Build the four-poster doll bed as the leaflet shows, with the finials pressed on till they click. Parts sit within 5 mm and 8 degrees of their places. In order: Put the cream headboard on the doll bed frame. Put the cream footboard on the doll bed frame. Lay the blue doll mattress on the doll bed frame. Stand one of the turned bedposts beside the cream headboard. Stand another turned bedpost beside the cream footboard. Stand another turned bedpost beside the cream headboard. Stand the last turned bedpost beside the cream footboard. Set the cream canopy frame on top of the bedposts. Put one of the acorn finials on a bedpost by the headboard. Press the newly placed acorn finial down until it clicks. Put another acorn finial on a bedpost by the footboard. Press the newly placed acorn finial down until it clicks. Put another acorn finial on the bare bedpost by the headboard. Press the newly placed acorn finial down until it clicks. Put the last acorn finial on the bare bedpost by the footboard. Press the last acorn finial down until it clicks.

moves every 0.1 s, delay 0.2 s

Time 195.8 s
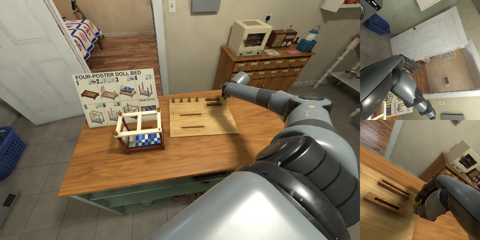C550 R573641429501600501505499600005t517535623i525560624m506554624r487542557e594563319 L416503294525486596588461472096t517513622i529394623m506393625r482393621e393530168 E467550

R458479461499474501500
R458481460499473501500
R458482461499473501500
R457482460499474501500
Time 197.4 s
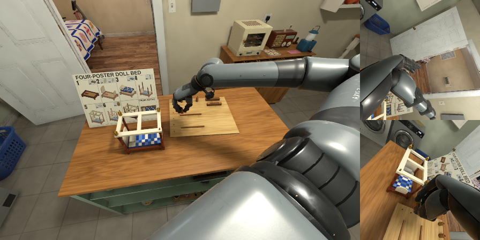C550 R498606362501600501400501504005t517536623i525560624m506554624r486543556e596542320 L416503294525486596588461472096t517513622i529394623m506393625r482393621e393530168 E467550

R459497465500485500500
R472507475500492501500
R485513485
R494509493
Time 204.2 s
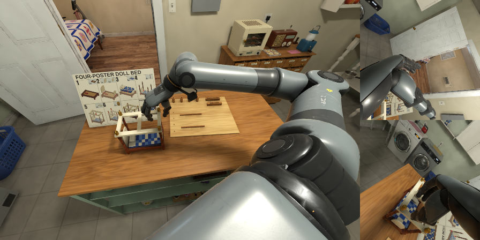C550 R478595352488598513404492474052t517513624i527583625m506580625r487540566e591552326 L416503294525486596588461472096t517513622i529394623m506393625r482393621e393530168 E467550

R505474544517501515500m500503500
R503475533511501510500
R502481522506501505500
R500490511
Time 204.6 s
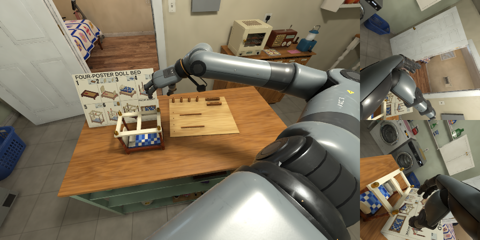C550 R480584371468588536407478471060t517508623i527585625m506585625r487540567e595550321 L416503294525486596588461472096t517513622i529394623m506393625r482393621e393530168 E467550

hold
hold
hold
hold
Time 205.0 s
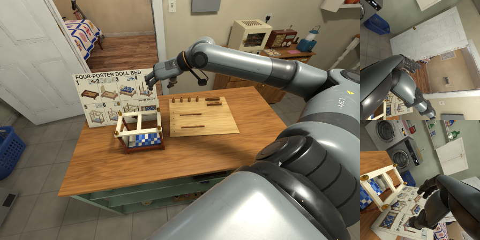C550 R480581374467587538407477471060t517508623i527585625m506585625r487540567e595550322 L416503294525486596588461472096t517513622i529394623m506393625r482393621e393530168 E467550

hold
R500500500
hold
hold
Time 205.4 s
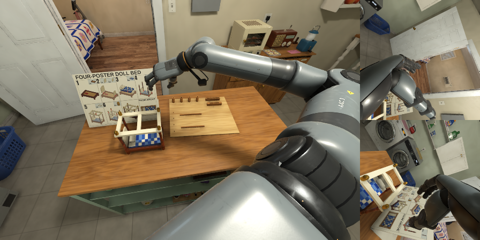C550 R480581374467587538407478471060t517508623i527585625m506585625r487540567e594550322 L416503294525486596588461472096t517513622i529394623m506393625r482393621e393530168 E467550

hold
hold
hold
hold
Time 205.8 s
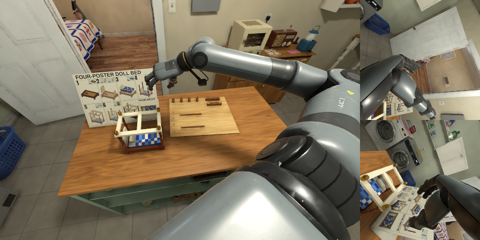C550 R480581374467587538407478471060t517508623i527585625m506585625r487540567e595550322 L416503294525486596588461472096t517513622i529394623m506393625r482393621e393530168 E467550

done
